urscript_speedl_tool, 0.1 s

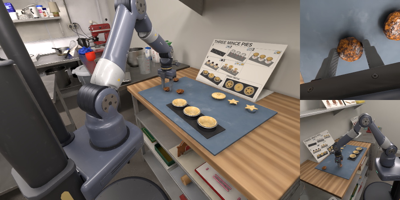R 75 403 852, 0 100 -1, 73 0 -68, 48. Base. Camera 437, -5 49 87, 100 9 0

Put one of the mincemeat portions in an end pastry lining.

speedl(in_tool([-0.001, -0.001, -0.037, 0.00, 0.00, 0.00]), a=5)
rq_move(147)
set_base([0.000, 0.000, 0.00])
